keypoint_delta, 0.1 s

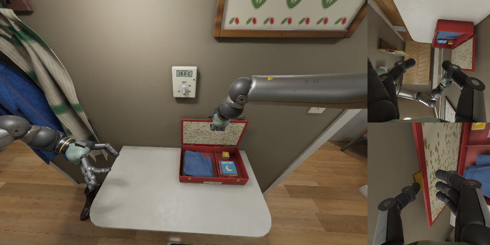R 171 409 503, 3 77 63, -4 63 -77, 27, tips 0 -25 145, 23 20 146, 0 20 146, -23 20 146. L -300 445 287, 82 57 -3, 5 -1 100, 49, tips 0 34 145, 23 -103 129, 0 -32 147, -23 -102 129. Base. Camera 723, 0 64 77, 100 0 0

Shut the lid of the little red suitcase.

R500513503499507493500500498t500503500i500500500m500500500r500500500 L500500501500501504500501495t500500500i500500500m500500500r500500500 B500500500
